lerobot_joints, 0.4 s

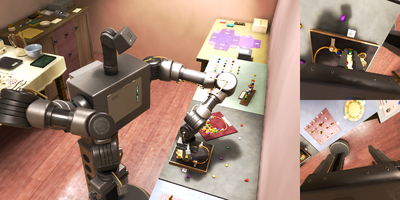R joints -25 140 34 112 -69 39 146, 447 -382 403, 0 0 -100, 0 -100 0, 110. L joints 90 25 -124 126 -61 -19 -63, 368 200 43, 0 1 -100, -94 -35 0, 16. Torso joints 833. Camera 898 -715 1206, -52 61 -60, 75 66 0
{"right_j1.pos": -25.2, "right_j2.pos": 139.8, "right_j3.pos": 34.4, "right_j4.pos": 112.5, "right_j5.pos": -68.6, "right_j6.pos": 39.0, "right_j7.pos": 146.2, "right_grip.pos": 100, "left_j1.pos": 90.1, "left_j2.pos": 25.0, "left_j3.pos": -124.5, "left_j4.pos": 126.3, "left_j5.pos": -61.3, "left_j6.pos": -19.3, "left_j7.pos": -63.4, "left_grip.pos": 15, "t1.pos": 832.7}

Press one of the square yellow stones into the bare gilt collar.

{"right_j1.pos": -25.3, "right_j2.pos": 139.7, "right_j3.pos": 34.4, "right_j4.pos": 112.5, "right_j5.pos": -68.6, "right_j6.pos": 39.0, "right_j7.pos": 146.3, "right_grip.pos": 100, "left_j1.pos": 90.0, "left_j2.pos": 25.2, "left_j3.pos": -124.4, "left_j4.pos": 126.5, "left_j5.pos": -61.1, "left_j6.pos": -19.7, "left_j7.pos": -63.5, "left_grip.pos": 25, "t1.pos": 833.1}
